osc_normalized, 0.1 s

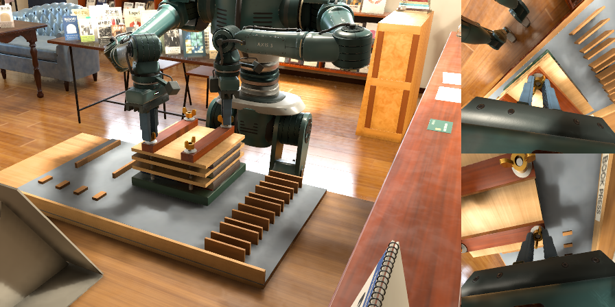R 529 -53 164, 0 0 -100, 100 1 0, 18. L 346 62 164, 0 0 -100, 82 57 0, 18. Base. Camera 1404 589 603, -82 -40 -42, -44 90 2

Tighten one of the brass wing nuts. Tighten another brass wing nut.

[0.000, 0.000, 0.000, 0.000, 0.000, -0.295, 1.00, 0.000, 0.000, 0.000, -0.003, -0.005, -0.234, 1.00, 0.000, 0.000, 0.000]
